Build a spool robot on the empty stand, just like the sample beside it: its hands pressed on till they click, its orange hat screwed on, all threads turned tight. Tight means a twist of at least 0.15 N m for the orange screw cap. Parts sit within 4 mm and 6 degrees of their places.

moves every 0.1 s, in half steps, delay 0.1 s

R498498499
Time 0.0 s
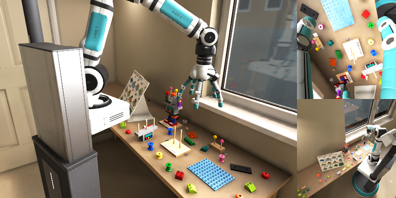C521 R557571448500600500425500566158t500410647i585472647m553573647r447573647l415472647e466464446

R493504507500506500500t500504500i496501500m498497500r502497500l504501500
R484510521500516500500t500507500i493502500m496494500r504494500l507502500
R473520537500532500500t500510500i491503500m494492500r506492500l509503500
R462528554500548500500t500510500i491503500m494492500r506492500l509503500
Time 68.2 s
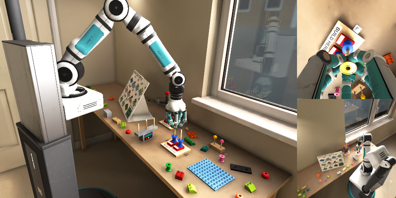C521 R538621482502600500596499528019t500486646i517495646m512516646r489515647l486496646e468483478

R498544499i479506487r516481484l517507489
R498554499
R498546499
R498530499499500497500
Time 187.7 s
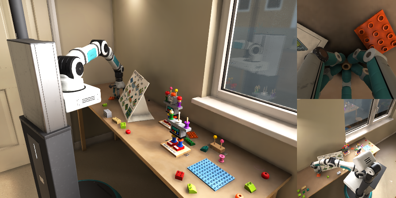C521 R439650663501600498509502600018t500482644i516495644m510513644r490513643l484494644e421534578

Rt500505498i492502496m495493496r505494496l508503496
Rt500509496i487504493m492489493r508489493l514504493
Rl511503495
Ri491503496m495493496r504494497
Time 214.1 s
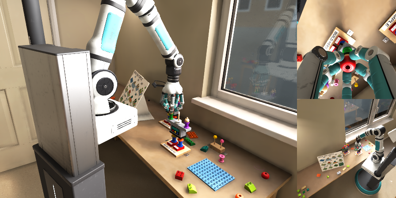C521 R533601489500600499596501527030t500478645i523492646m515520645r487519645l480494646e476465446

Rt500497501i502500501m502503501r497502501l495498501
R501492498t500496501i503500501m502503501r497503501l495499501
R501472498t500493501i506498501m503505501r496505501l493498501
R506452494500498500500t500490500i509497500m505507500r495508500l491497500
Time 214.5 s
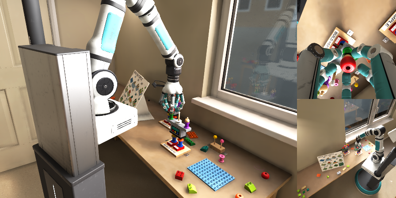C521 R533600489499600499596501527042t500472646i527491646m518525646r483523646l473491646e476465446

R523434480501494498500t500492500m504506500r495507500l492498500
R547434462501490498500m502503500
R575460442501486498500
R594494428501482498500
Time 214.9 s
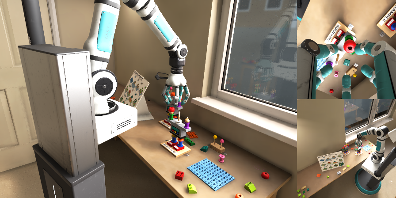C521 R536589486500600500595500530059t500462646i535489647m522531646r478530646l465489647e471463440

R602518424500480500500
R602532424501480498500
R598540426502480497500
R595544427501478496500
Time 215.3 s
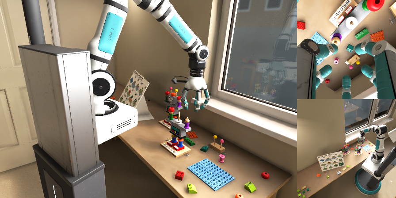C521 R559590469500600501590499544061t500462646i536488647m523531646r477531646l463489647e483466440

R595544427499476497500
R595544427501478496500
R595544427501478496500
R595544427501478496500
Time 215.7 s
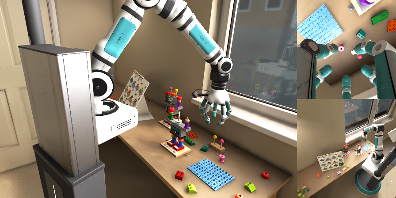C521 R581599453502600503581497559061t500462646i536488647m523531646r477531646l463489647e500474438

R597546428501478496500
R597546428501478496500
R595544427501480496500
R593544430501482496500
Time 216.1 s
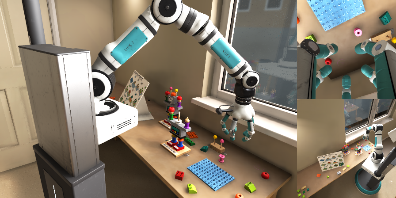C521 R602609437503600504570495572061t500462646i536488647m523531646r477531646l463489647e518487432

R587548435501484496500
R573552445501488496500
R547554466499492497500
R525556488499494497500
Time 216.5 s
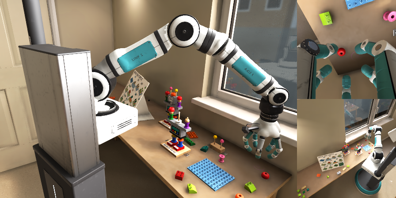C521 R621620423504600506561493579061t500462646i536488647m523531646r477531646l463489647e531505425

R519556503
R523554508
R524548511
R518538512
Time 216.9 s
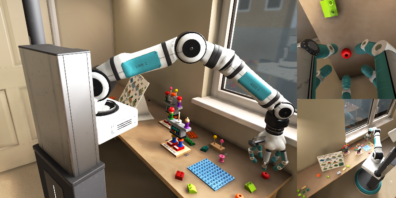C521 R627632422504600506558493581061t500462646i536488647m523531646r477531646l463489647e537517424

R509518508
hold
hold
hold
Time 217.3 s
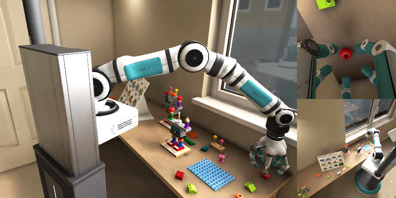C521 R630638424504600505558493581061t500462646i536488647m523531646r477531646l463489647e539523425

hold
hold
R499496502
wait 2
R497498501l501500500
R500506500t500504500i497501500m498497500r502497500l504501500
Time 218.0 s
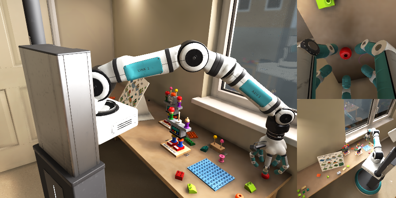C521 R630637424505600505558493581061t500462646i536488647m523531646r477531646l463489647e539523425

R502514501t500505500i495502500m497496500r503496500l505501500
R503520499t500505500l505501500
R504524501t500505500i495502500m497496500r503496500l505501500
R502532501t500505500i495501500m497496500r503496500l505502500
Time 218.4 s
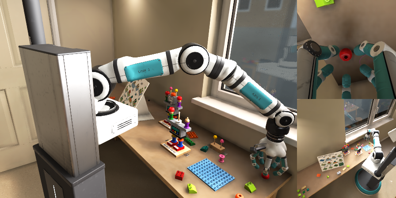C521 R631641424505600506558493581053t500466646i533490647m520528646r479528646l467489647e540526425

R499534502t500505500i495501500m497496500r503496500l505502500
R499528502t500505500i495501500m497496500r503496500l505502500
R499520502t500505500i495502500m497496500r503496500l505502500
Rt500505500i495502500m497496500r503496500l505502500
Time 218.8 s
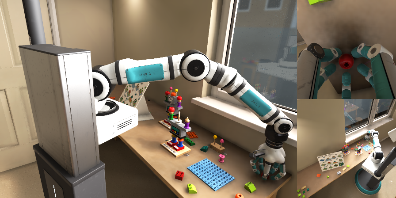C521 R631648424504600506558493581042t500472646i527491647m517524646r482524647l473491647e542532425

R497500501t500504500i495502500m497496500r503496500l505502500
Rt500504500i495502500m497496500r503496500l506502500
Rt500504500i495502500m497496500r503496500l506501500
Rt500504501i495502500m497496500r503496500l506502500
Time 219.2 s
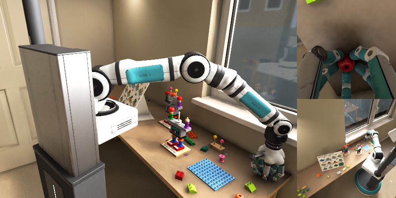C521 R631649425505600505558493581031t500478646i522493647m514519647r486520647l479493647e542533425

Rt500500501i499500500m500500499r503496500l501500500
Rt500508495i486504492m492489493r508489493l515505492
Rt500518489i473508482m484478483r516478483l527509481
Rt500525483i465511472m478471474r521471473l535511471
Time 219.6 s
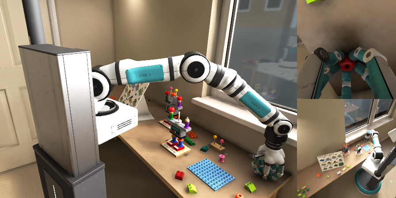C521 R632649425505600505558493581026t500480647i520494647m513518646r488517647l481494648e542533425

Ri466511474m479472476r520473475l534511473
R497496498t500523485
R492480497
R488458497l533510474
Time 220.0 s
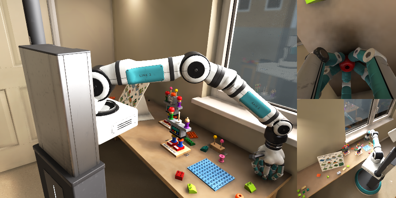C521 R631649425505600505558493581023t500482645i519494646m513516646r488516646l482495646e542533425

R486440496
R479434495
R463426509
R444420525
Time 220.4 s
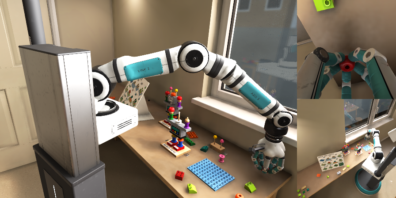C521 R629640424505600506558493581023t500482645i519494646m513516646r488516646l482494646e539521425

R423422542
R405430552
R394436557499502502500
R394438557
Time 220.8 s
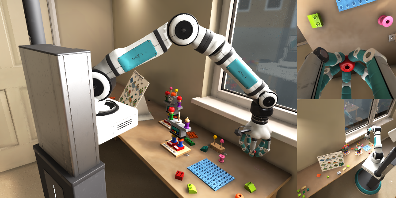C521 R613622432505600505558492581023t500482645i519494646m513516646r488516646l482494646e527499429

R394438557502502501500
R394438557502502501500
R393438558i467512474m478474476r520473475
R395438560499502502500
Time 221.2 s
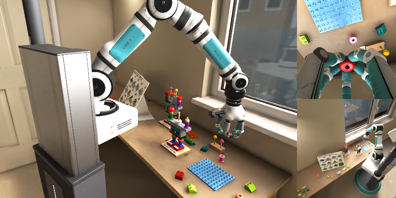C521 R590609445506600505560492580023t500482645i519494646m513516646r488516646l482494646e509480434

R396438558
R396440558501502503500
R398444555
R406454550502502501500
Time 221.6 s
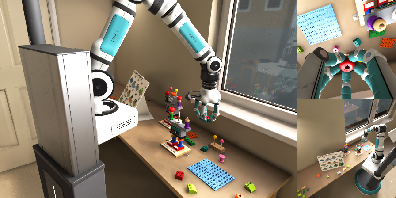C521 R567596457506600504561493579023t500482645i519494646m512516646r488516646l482494646e487468437

R432480536
R460504524
R483508510
R496502502
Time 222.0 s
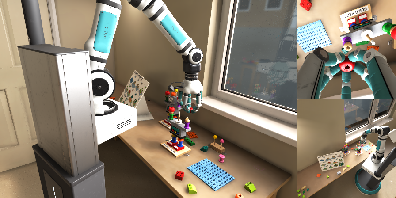C521 R551591466506600505562493578023t500482645i519494646m512516646r488516646l482494646e474464437

hold
hold
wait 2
R501500498
Rr521474475l533510475
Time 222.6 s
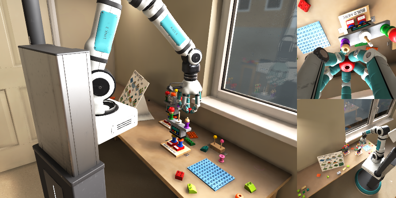C521 R551591466505600505562493578023t500482645i519494646m512516646r488516646l482494646e474464437

hold
hold
R496504495499500502500
R493512496
R493518496497500501500
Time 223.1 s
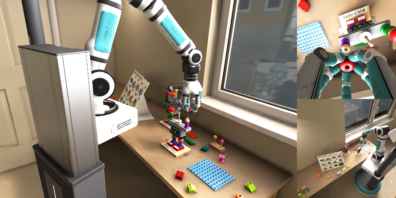C521 R551592466505600505562493578023t500482645i519494646m512516646r488516646l482494646e475464437

R495520497497500501500
R497518498
R497514498499500502500
R498512499
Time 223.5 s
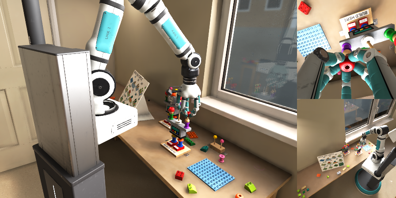C521 R550596465504600503562495579023t500482645i519494646m512516646r488516646l482494646e477464438

R500510500
R501508498
R499506497
hold
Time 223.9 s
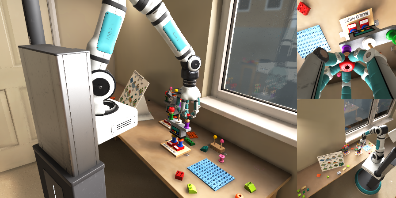C521 R550599465503600503562496579023t500482645i519494646m512516646r488516646l482494646e479465439

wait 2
Rr522474474
R498500499
R498506499
R500510500
